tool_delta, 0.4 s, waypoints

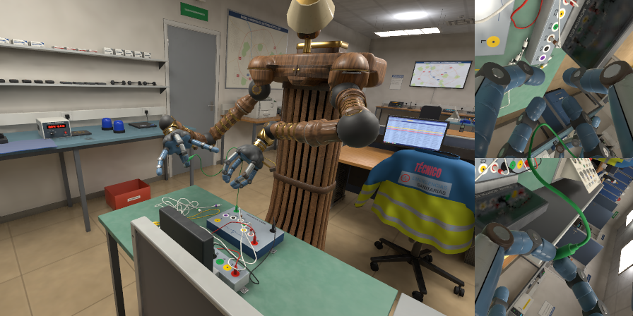R -186 326 939, 48 39 -79, -7 -88 -48, 4, tips 0 -10 162, 129 0 171, 0 13 163, -115 0 177. L -6 404 944, -59 72 -37, 40 -14 -91, 38, tips 0 29 179, 29 0 179, 0 -29 179, -28 0 179. Base. Camera 661, 2 30 95, 100 -5 0

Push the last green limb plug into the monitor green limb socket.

R505481555500500500496t501515487i500500500m500476480r500500500 L474527503499471512500i501500500m500500500r500500500 B500500500
